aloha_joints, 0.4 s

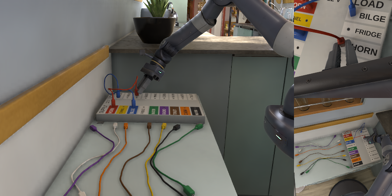R joints 41 61 63 49 52 -100, 612 -305 63, 56 31 -77, 49 -87 0, 13. Torso joints 382. Base. Camera 514 871 383, 5 -96 -29, -100 -6 0
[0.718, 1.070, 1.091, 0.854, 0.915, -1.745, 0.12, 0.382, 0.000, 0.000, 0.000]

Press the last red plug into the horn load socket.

[0.719, 1.094, 1.093, 0.873, 0.898, -1.773, 0.00, 0.382, 0.000, 0.000, 0.000]
